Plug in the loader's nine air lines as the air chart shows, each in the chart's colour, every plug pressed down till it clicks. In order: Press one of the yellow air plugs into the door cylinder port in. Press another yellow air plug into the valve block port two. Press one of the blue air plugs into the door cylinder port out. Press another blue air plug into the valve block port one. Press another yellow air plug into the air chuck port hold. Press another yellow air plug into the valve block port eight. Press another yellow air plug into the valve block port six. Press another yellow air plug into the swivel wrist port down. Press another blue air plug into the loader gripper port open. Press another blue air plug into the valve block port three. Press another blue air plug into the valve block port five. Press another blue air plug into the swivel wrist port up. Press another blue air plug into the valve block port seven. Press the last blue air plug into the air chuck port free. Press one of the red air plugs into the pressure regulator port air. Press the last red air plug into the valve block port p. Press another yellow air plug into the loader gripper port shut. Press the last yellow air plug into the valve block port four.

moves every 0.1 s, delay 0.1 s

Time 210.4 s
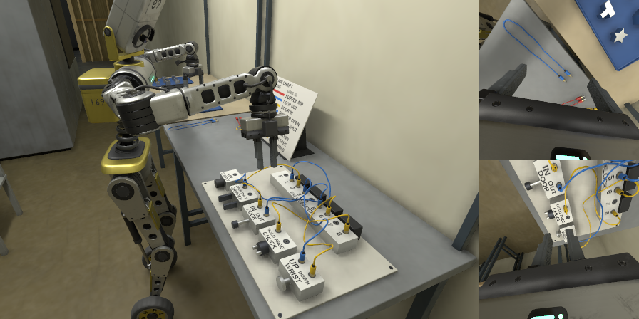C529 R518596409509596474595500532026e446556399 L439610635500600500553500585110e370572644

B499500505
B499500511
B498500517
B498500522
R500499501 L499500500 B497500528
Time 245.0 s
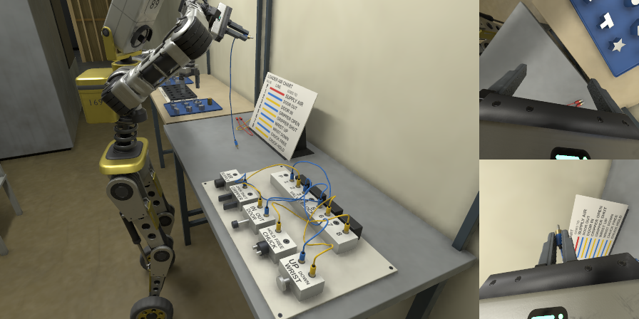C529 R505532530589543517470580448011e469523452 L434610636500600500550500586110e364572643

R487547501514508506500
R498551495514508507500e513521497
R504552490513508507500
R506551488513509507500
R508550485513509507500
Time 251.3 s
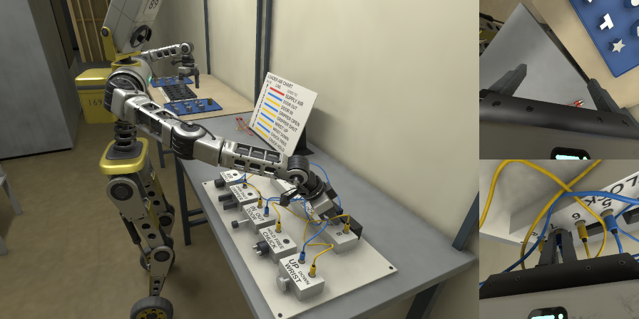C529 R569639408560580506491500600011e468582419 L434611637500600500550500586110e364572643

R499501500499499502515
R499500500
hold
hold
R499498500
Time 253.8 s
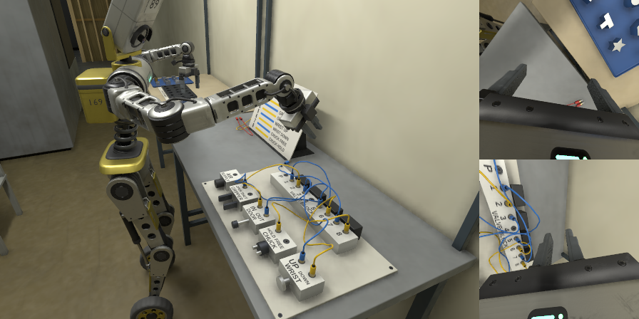C529 R558589451560574529558434548024e459565408 L434610636500600500550500586110e364572643

R495500538514511505500
R495502537514511505500
R495504537515511506500
R495506537515511506500
R496509537514511506500
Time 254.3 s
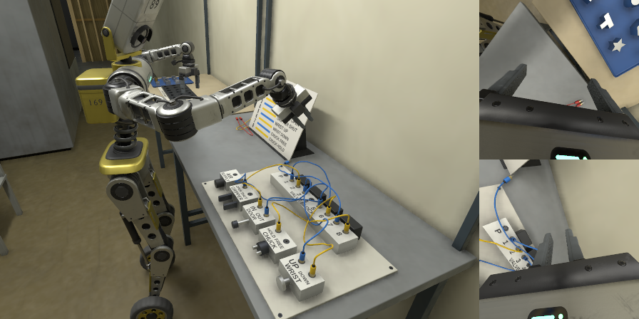C529 R555590472560572536572432515024e463565412 L434610636500600500550500586110e364572643

R496511536514511506500
R496514535514510506500e508505509
R495517533514510507500e507506509
R495521531515510507500e508509510
R497524529515510507500
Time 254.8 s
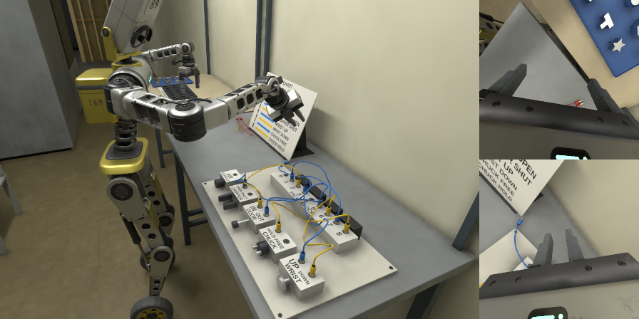C529 R553598491559568543579442483024e468568417 L434610636500600500550500586110e364572643

R497528526514510508500
R497530523514510508500
R497532519514510508500
R497533517514509508500
R498533516513509508500e497540511
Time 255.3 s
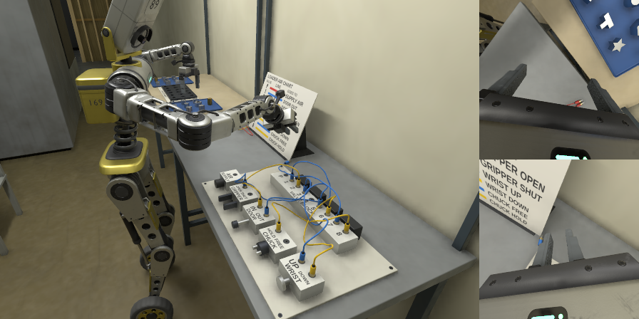C529 R551614504558564550581463454024e471577422 L434610636500600500550500586110e364572643

R499533515513509508500e491560517
R499536513513509509500e486563522
R498535512513509509500e484555524
R498533510512508508500e484542522
R499530508510507507500e486531518
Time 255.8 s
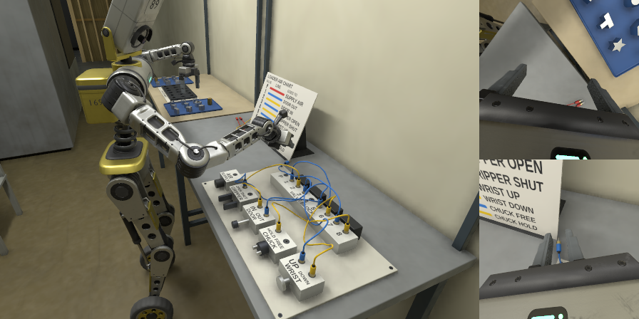C529 R550633512556561556575490435024e466604432 L434611636500600500550500586110e364572643

R500525505507505504500e489522515
R500520502503502502500e491517512
R500511501
hold
hold
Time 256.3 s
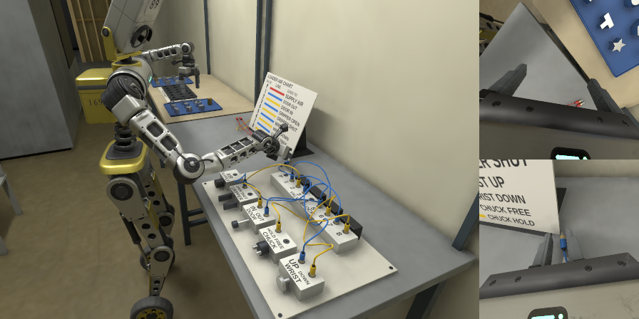C529 R550644514556559558572500431024e461616440 L434611636500600500550500586110e364572643

R502511501e496508509
R504522501e492515517
R502523501e492514516
R501515500e495508509
R500508500
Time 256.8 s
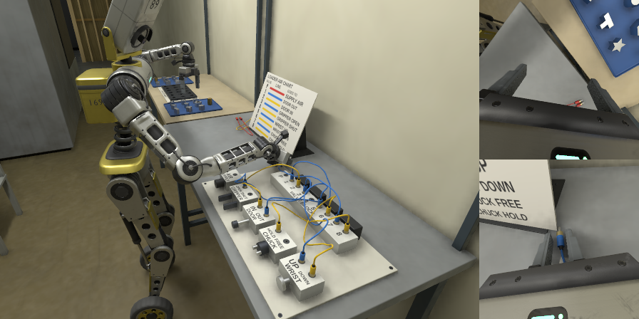C529 R551651514556559558572500431024e458620445 L434611636500600500550500586110e364572643

hold
hold
R500502500500500500476
hold
hold
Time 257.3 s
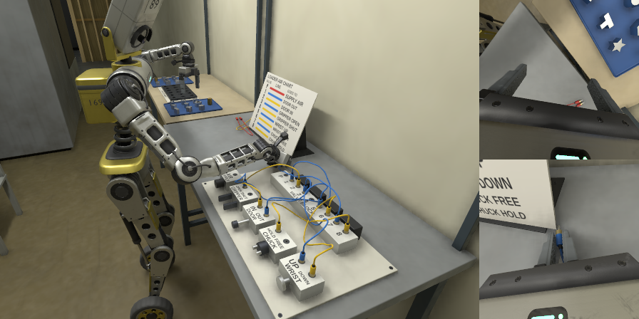C529 R551652514557558558572500431012e458621446 L434610636500600500550500586110e364572643

hold
R500502500
R499500495
R497497490
R498490490
R499482494
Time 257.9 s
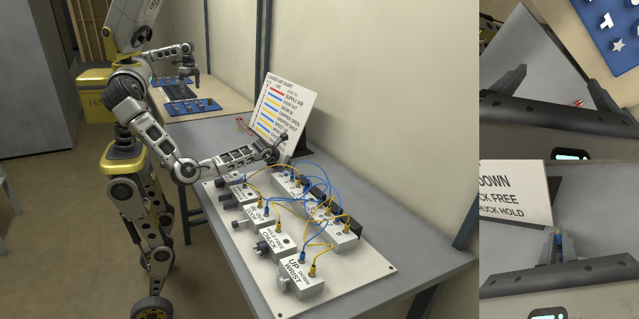C529 R551651511556559558572500431012e457621444 L434611636500600500550500586110e364572643

R500472497
R500466499e503498502
R500476500e502500505
Re501501503
R500499500
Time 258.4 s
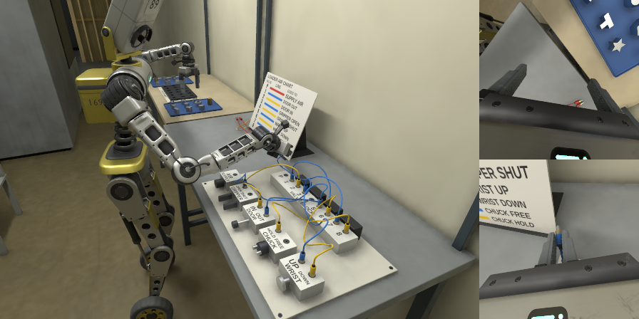C529 R550638510556559558572500431012e458620443 L434610636500600500550500586110e364572643

hold
R500498499
R499489494496500500500e501500503
R498478487492499500500e502500506
R496469478487498500500e507493500
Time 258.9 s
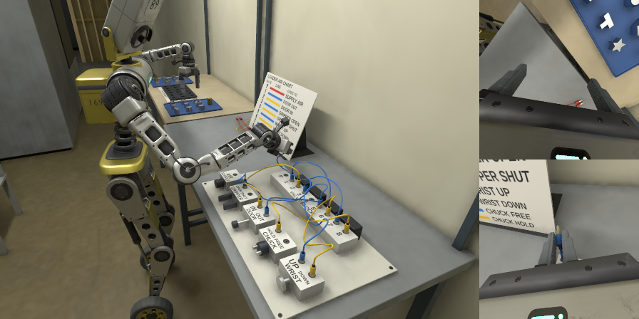C529 R550635508556561556572497431012e458620443 L434610636500600500550500586110e364572643

R496463471483497499500
R496462466482497499500
R495463465482497501500
R494466463482496501500
R494469461482495501500
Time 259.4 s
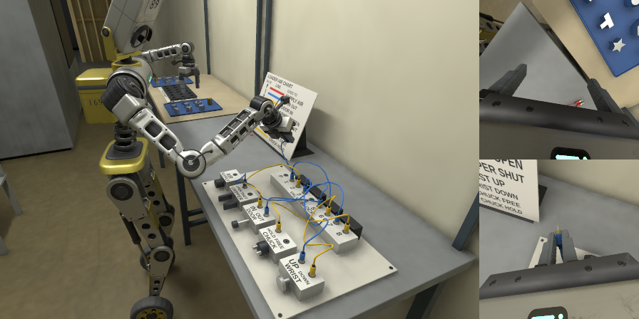C529 R547614489554577535576474441012e465608436 L434611636500600500550500586110e364572643

R494474457482495502500
R493478455482495503500
R493482453483495503500e501473476
R493485452483495504500e498473475
R492489450483495504500e496478479
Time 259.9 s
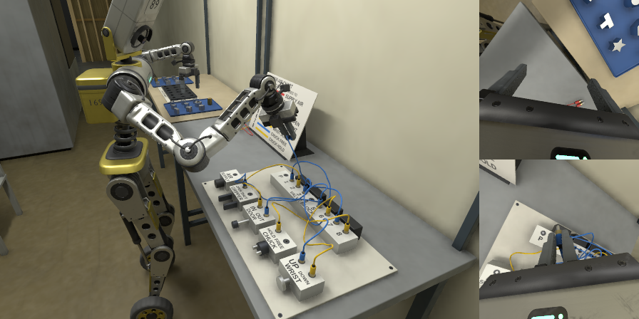C529 R544603467548586515582462458012e467597427 L434611636500600500550500586110e364572643

R492492450483495505500e494481481
R492494450483494506500
R492495450484494506500
R493498450484494506500
R493500450484494506500
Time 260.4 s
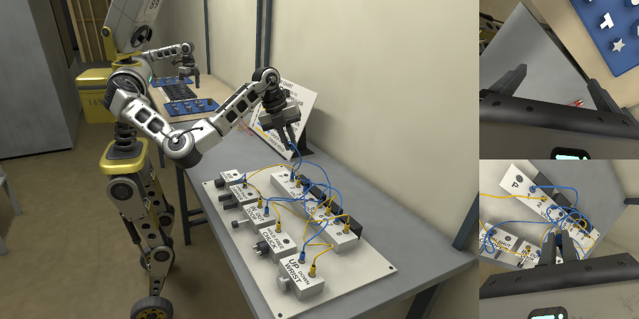C529 R539599436538592489590461482012e463586415 L434610636500600500550500586110e364572643

R492503450484494507500
R492505450484495508500
R493509452485495509500
R493515453486494509500
R493523456486494510500
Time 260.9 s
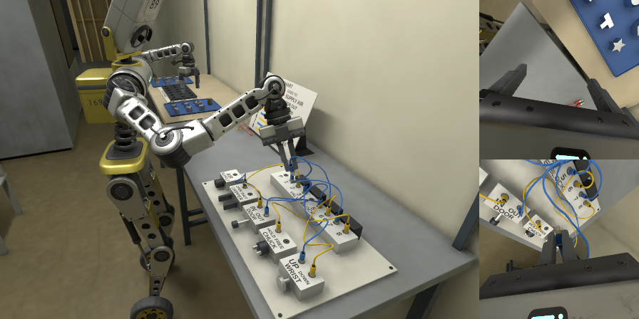C529 R535602412527591468596472500012e458582409 L434611636500600500550500586110e364572643

R494530461486494510500
R495537467486494510500
R495540472486495510500
R496538479489496509500e501507502
R498534486492497508500e501505503
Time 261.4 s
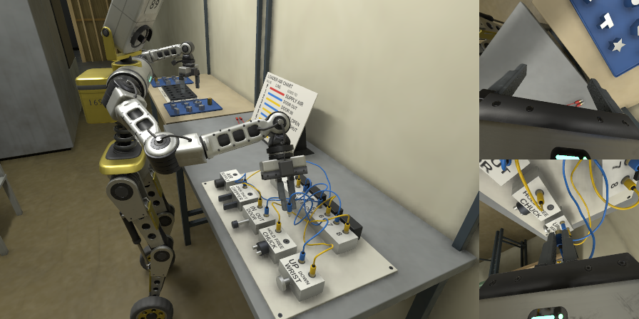C529 R532621393514584448599494515012e454585407 L434610636500600500550500586110e364572643

R499526493495498504500e502506503
R500519498
R500511500500500500500
hold
hold
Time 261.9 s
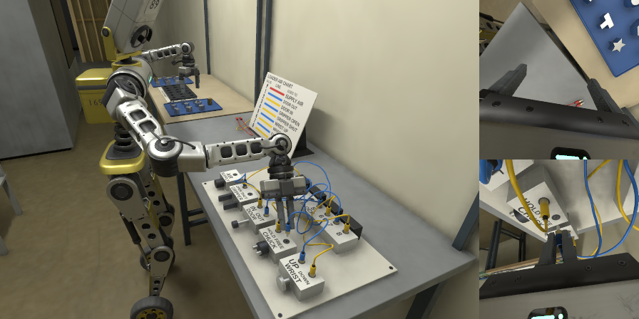C529 R531632390510581443598500518012e455588408 L434610636500600500550500586110e364572643

hold
R500507501
R499514501
R499516501
R500512500
R500507500
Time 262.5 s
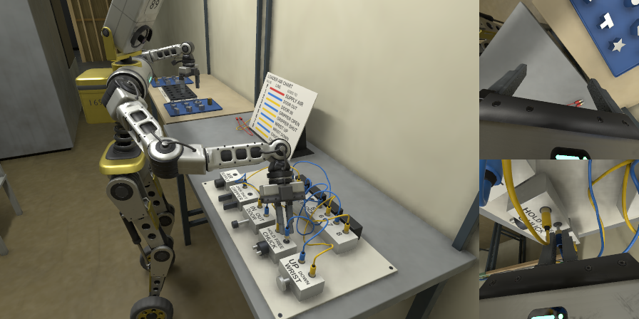C529 R531637390510581443598500518012e454589409 L434610636500600500550500586110e364572643

hold
hold
hold
R500506501
R500510501
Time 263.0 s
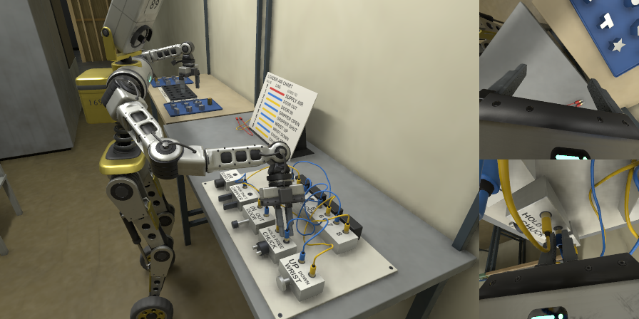C529 R531638390511581443598500518012e454590409 L434611636500600500550500586110e364572643

R500513500
R500514500
R500514500
hold
hold
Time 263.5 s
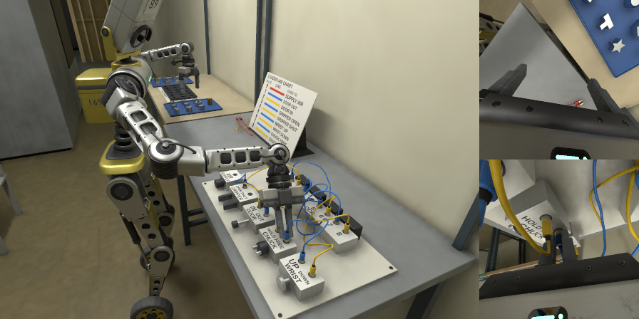C529 R531639390511581442598499517012e454591409 L434611637500600500550500586110e364572643

hold
R500505501 L501499499500500500460
R500501501501500501514 L501499499500500500460
R500500501501500501500 L501500499500500500460
L500500500500500500460
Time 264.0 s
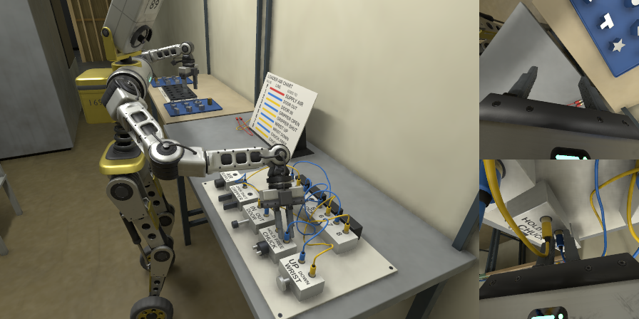C529 R531640390510581443598500518025e455591409 L434610636500600500550500586070e364572643

L500500500500500500460
R500498501 L500500500500500500487
R499488506
R496476512500499500500
R490464515500498500500
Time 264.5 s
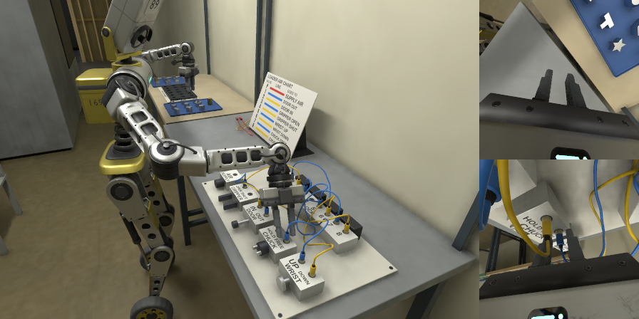C529 R531638391510581443598500518026e455590409 L434610636500600500550500586025e364572643

R483458515501496500500 L500500500
R475460513501495501500
R468467512501494501500
R461487512501493501500
R455508513501494501500
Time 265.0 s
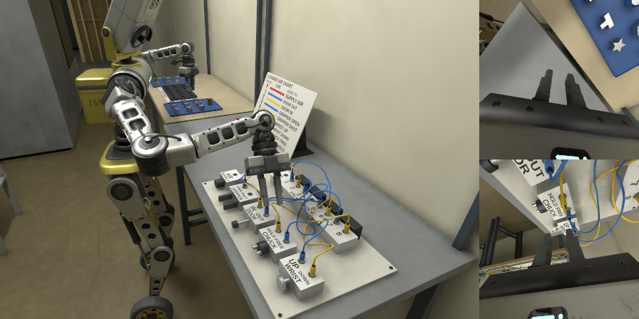C529 R518617400516582445596500527026e443581399 L434611636500600500550500586025e364572643

R455521514501494501500
R456527514501493501500
R458531513501493501500
R459532513501494501500
R460533512501494500500
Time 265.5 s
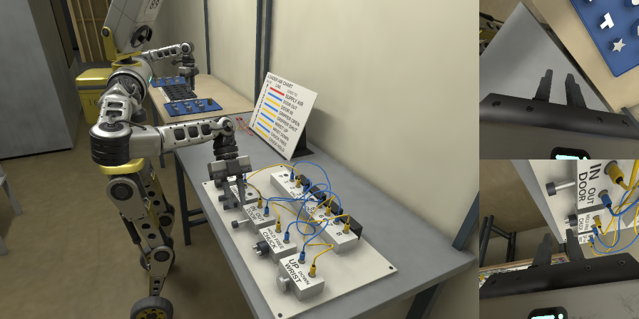C529 R497627407522582448592500538026e429570392 L434610636500600500550500586025e364572643

R460533512501493500500
R461533512501493501500
R462533512501494501500
R462534512501494500500
R462534512500493500500
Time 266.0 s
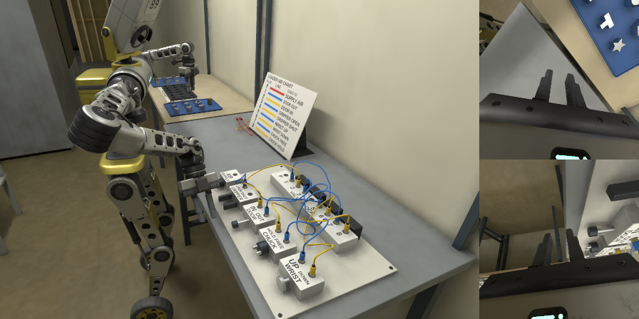C529 R475646413527583451587500549026e423562391 L434610636500600500550500586025e364572643

R462534512500493500500
R462534512500493500500
R463534512500493500500
R463534512500494500500
R463534512500494500500
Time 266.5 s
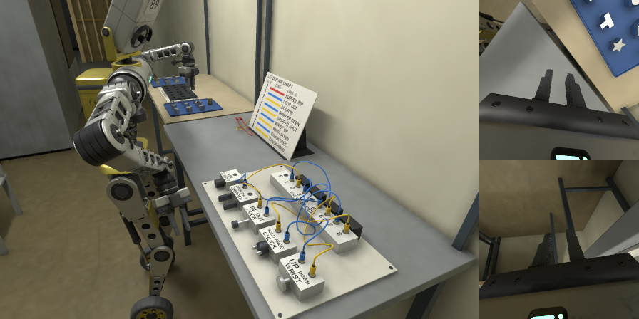C529 R454665420534583456580500560026e424572391 L434610636500600500550500586025e364572643

R463534511500493500500
R463534511499493500500e495537508
R463534512499493500500e495538510
R464534512500493499500
R463534511500494499500
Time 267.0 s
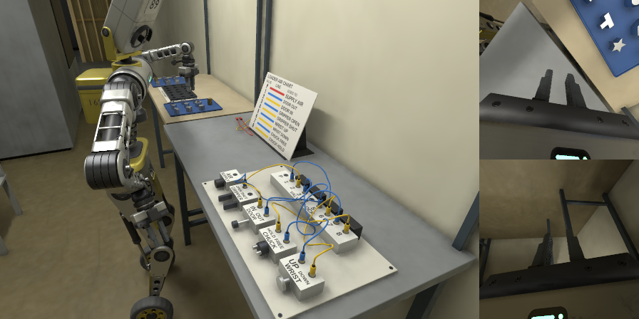C529 R434683427540582459571500570026e422591395 L434611636500600500550500586025e364572643

R467530510499495500500
R473525509499495500500
R480519506
R485513504500498500500
R492507503
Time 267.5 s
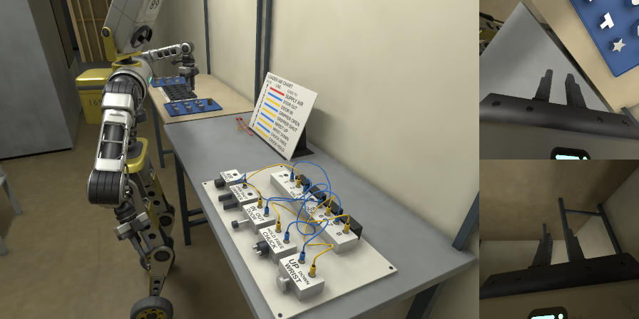C529 R417699432545581463564500577026e415607402 L434610636500600500550500586025e364572643

R498502501
hold
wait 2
B500500499
B497500490
B493500474
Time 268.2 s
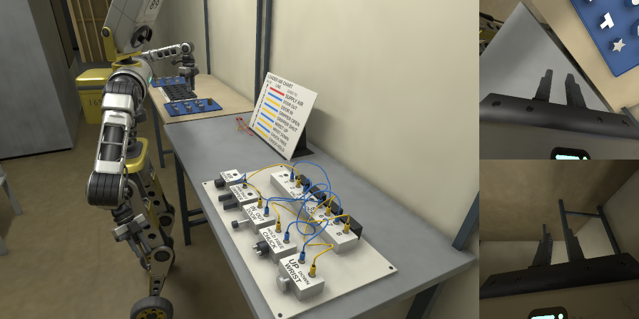C529 R415700432545581463564500577026e414609403 L434611636500600500550500586025e364572643

R499500500 B489500456
L501500499 B486501444
R499500500 B484501440
R499500500500501500500 B484501442
B487501450
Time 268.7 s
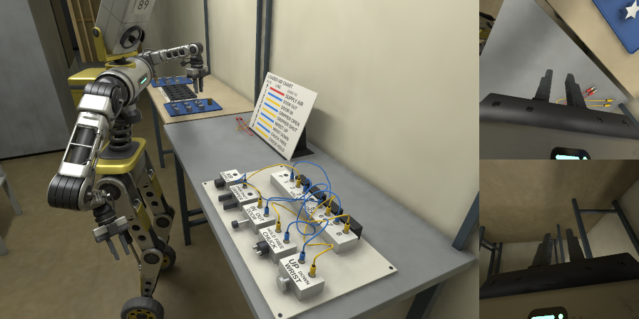C529 R395700428538581456576500565026e388609399 L448611626500600500564500577025e380572645

B491500464
L500500501 B496500482
R501500500
R501500500500499500500 L499500501
hold
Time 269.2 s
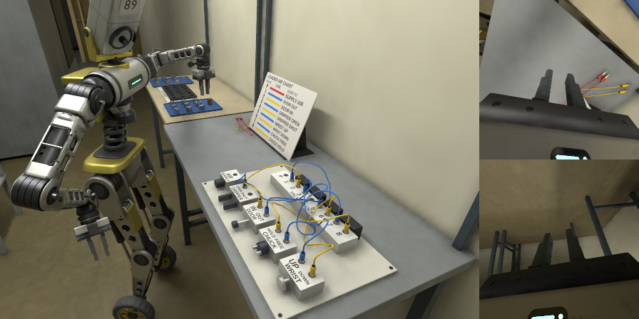C529 R380700428533581452583500556026e371609400 L455611619500600500572500569025e390572645

hold
hold
hold
L509503505502504499500
L518505511504508497500
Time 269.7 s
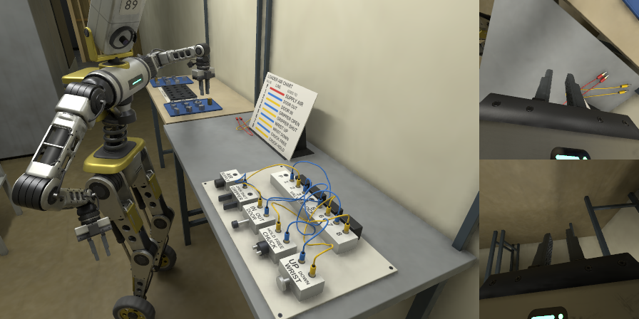C529 R381700428533581452582500557026e371609400 L455611619500600500573500569025e390572644

L524507514506512496500
L526508516508515496500
L528508517509516496500
L528508517509516496500
L528508516510516496500
